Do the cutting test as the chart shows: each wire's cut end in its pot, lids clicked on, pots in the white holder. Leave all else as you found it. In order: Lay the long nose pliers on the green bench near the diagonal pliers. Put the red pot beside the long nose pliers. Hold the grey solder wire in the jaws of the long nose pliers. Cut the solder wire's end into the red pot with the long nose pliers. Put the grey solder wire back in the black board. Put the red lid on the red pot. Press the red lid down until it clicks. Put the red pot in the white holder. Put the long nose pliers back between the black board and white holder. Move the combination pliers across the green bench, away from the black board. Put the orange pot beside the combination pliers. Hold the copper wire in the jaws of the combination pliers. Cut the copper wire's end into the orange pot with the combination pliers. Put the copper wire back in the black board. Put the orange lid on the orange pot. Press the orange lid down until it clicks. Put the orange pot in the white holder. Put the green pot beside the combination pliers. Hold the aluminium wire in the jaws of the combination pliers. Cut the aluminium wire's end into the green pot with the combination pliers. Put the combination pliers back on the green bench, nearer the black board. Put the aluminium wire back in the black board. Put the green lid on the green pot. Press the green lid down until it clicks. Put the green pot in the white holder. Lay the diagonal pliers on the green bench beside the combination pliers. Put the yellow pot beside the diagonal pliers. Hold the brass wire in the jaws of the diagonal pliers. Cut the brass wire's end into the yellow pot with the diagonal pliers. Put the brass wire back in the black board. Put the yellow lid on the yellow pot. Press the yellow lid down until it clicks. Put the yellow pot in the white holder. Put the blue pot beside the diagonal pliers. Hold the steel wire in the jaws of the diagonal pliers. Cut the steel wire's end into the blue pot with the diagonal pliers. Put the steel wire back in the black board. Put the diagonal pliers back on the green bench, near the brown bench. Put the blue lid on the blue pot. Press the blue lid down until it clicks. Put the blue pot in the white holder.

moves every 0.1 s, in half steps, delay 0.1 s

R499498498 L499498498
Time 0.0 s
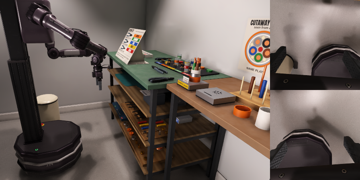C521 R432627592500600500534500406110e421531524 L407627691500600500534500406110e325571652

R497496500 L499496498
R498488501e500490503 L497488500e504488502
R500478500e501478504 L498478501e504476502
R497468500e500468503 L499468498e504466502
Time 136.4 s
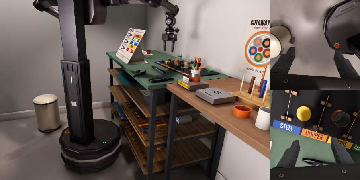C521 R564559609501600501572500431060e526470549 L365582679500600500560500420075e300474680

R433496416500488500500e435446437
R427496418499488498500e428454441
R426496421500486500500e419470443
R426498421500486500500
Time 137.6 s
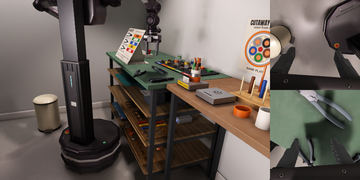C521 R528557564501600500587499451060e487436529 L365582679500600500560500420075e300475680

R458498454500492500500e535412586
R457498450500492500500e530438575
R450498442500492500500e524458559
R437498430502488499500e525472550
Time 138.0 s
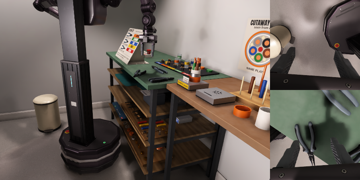C521 R520557555500600500590500456060e495417547 L365582679500600500560500420075e300475680

R436498429502486499500e532486544
R446498438500486500500e540500534
R463498458500490500500e532506522
R484500482e515504508
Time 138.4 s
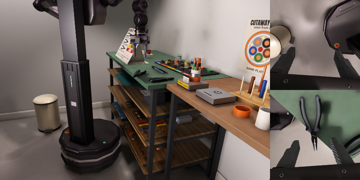C521 R507557541500600500594500465060e502413556 L365582679500600500560500420075e300475680

hold
R500500500
hold
hold
hold
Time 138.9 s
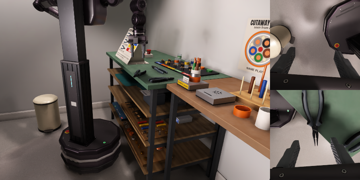C521 R505557539500600500594500466060e504414557 L365582679500600500560500420075e300475680

R500502500
hold
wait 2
R501524507e535524504
R506552516499502498500e569554507
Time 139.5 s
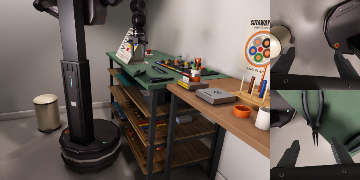C521 R505557539500600500594500466060e504414557 L365582679500600500560500420075e300475680

R510570521e574570500
R510576523500502500500
R506568519500502500500
R502554511
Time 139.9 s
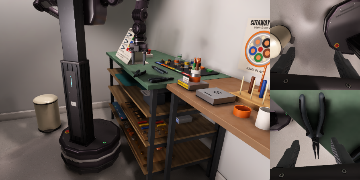C521 R507571543500600500594500465060e518428556 L365582679500600500560500420075e300475680

R500544506
R498540501
R500538500
R500534500
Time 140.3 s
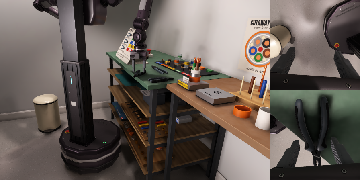C521 R507582545500600500594500465060e524440555 L365582679500600500560500420075e300475680

R499520498e515524508
hold
hold
hold
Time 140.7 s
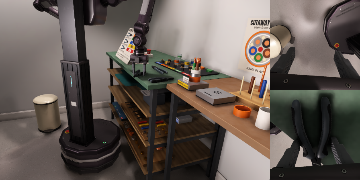C521 R508587545500600500594500465060e527445556 L365582679500600500560500420075e300475680

R499500498500500500460
R499500498500500500460
R499500498500500500460
hold
hold
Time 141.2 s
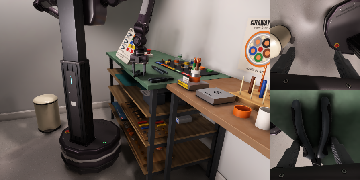C521 R508587545500600500594500465053e527445556 L365582679500600500560500420075e300475680

R496500498500500500460
R497500497500500500490
R497500497500500500490
R497500497500500500490
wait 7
R499466498
